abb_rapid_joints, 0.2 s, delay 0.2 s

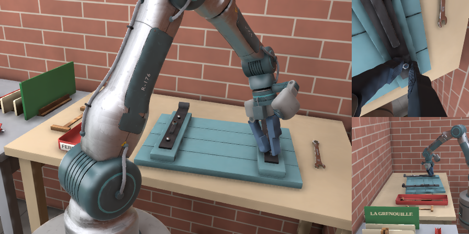R joints 32 20 108 -27 54 -164, 406 -339 64, -19 -31 -93, -48 -79 37, 16. Torso joints 29. Base. Camera -460 -280 518, 88 23 -41, 27 -96 4
MoveAbsJ [31.7,20.5,108.5,-27.0,54.1,-163.8], vmax, fine, tool0;
g_MoveTo 16.4;
Set_torso [29.0];
Set_base [0.0,0.0,0.0];

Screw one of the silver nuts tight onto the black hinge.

MoveAbsJ [31.6,21.2,109.1,-27.3,53.0,-163.1], vmax, fine, tool0;
g_MoveTo 10.8;
Set_base [0.0,-0.1,0.0];
